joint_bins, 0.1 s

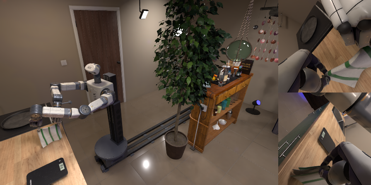R joints 104 6 -91 83 82 -49 -1, 578 172 1055, 39 2 -92, 20 97 10, 0, tips 15 40 123, 17 55 124, 7 45 62, -10 43 56, -22 41 51. L joints 90 15 -45 39 83 -99 -82, 707 147 1067, 26 5 -96, 19 98 10, 0, tips 14 -41 123, 16 -56 124, 6 -45 63, -10 -43 56, -22 -42 51. Torso joints 628. Base. Camera 833 1317 1801, -66 -61 -44, -67 75 -2

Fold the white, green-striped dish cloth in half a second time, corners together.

128 128 128 128 128 128 128 0 128 128 128 128 128 128 128 128 128 128 128 128 128 128 128 128 128 128 128 128 128 128 0 128 128 128 128 128 128 128 128 128 128 128 128 128 128 128 128 128 128 128
